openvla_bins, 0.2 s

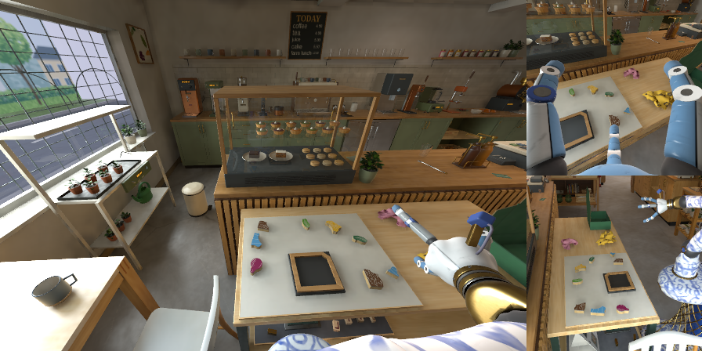R 387 132 409, 36 -22 91, 78 61 -16, 142, tips 0 -82 147, 71 41 147, -71 41 147. Base. Camera 1581, 0 -85 -52

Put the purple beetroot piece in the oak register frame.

128 128 128 128 128 128 255 128 128 128 128 128 128 128 128 128 153 112 135
